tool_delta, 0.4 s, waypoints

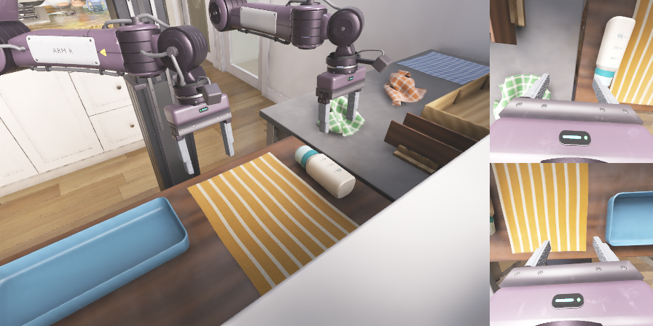R -80 336 424, 12 97 -19, -81 -2 -59, 84. L 218 342 566, 8 99 -13, -82 -1 -57, 86. Base. Camera 439, -2 64 77, 100 3 0

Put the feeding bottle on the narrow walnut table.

R474560512500502486442 L543586523499504509500 B500500500
